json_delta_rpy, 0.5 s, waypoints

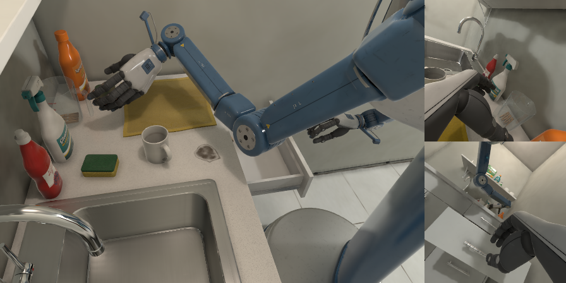R 252 -260 88, 57 56 -60, 43 42 80, 30, tips 21 41 177, 30 92 178, 6 92 178, -18 93 173, -39 95 156. L 866 306 436, 75 46 -47, 52 -85 0, 132, tips 22 10 177, 30 -143 178, 6 -144 178, -18 -144 173, -39 -138 150. Camera 138 781 989, 37 -59 -71, -83 -56 3

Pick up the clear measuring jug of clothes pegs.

{"right": {"position": {"x": 0.1, "y": -0.2, "z": 0.0}, "rotation": {"roll": -0.1, "pitch": 0.0, "yaw": 0.0}, "thumb": {"thumb_x": 0.0, "thumb_y": -0.6, "thumb_z": -0.4}, "index": {"index_x": 0.7, "index_y": 0.1, "index_z": 0.2}, "middle": {"middle_x": 0.0, "middle_y": -0.1, "middle_z": 0.0}, "ring": {"ring_x": 0.0, "ring_y": -0.1, "ring_z": 0.0}, "little": {"little_x": 0.0, "little_y": -0.4, "little_z": 0.0}}, "left": {"position": {"x": 109.7, "y": 93.4, "z": -46.3}, "rotation": {"roll": 0.0, "pitch": -0.3, "yaw": 0.3}, "thumb": {"thumb_x": -0.1, "thumb_y": -0.2, "thumb_z": -0.5}, "index": {"index_x": 0.1, "index_y": -0.6, "index_z": 0.1}, "middle": {"middle_x": 0.0, "middle_y": -0.1, "middle_z": 0.0}, "ring": {"ring_x": 0.0, "ring_y": 0.2, "ring_z": 0.0}, "little": {"little_x": -1.2, "little_y": -4.8, "little_z": -2.8}}}
